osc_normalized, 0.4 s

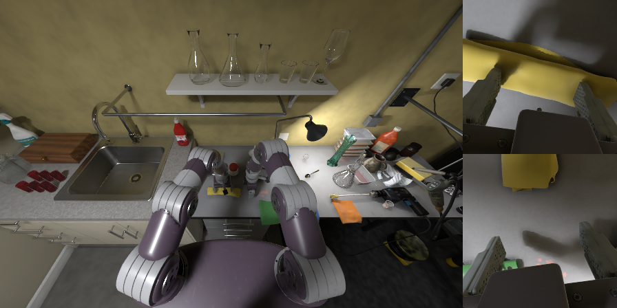R 488 -114 850, 0 0 -100, 100 0 0, 94. L 496 49 831, 0 -1 -100, 6 -100 1, 92. Base. Head 0 48. Camera 23 -1 1694, 67 0 -74, 0 -100 0

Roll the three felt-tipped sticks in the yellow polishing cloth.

[0.000, 0.000, 0.000, 0.000, 0.000, 0.000, -0.99, -0.003, -0.003, 0.014, 0.000, 0.000, 0.000, -0.95, 0.000, 0.000, 0.000, 0.000, 0.000]
